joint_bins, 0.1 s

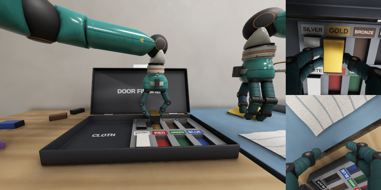R joints 86 70 -50 102 -90 99 70, 507 -261 104, 0 1 -100, -94 33 0, 46, tips 0 -32 146, 12 30 147, -12 31 147. L joints 112 37 -81 82 -90 84 -11, 554 17 73, 10 2 -99, 18 -98 0, 31, tips 0 24 145, 12 -25 146, -12 -24 146. Torso joints 419. Base. Camera 193 12 191, 98 14 -14, 14 -99 0

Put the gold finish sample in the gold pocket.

125 140 133 140 135 128 153 92 128 128 128 128 128 128 128 128 128 128 127 128 127 128 128 128 33 128 128 128 128 128 128 128 128 128 128 128 128 128
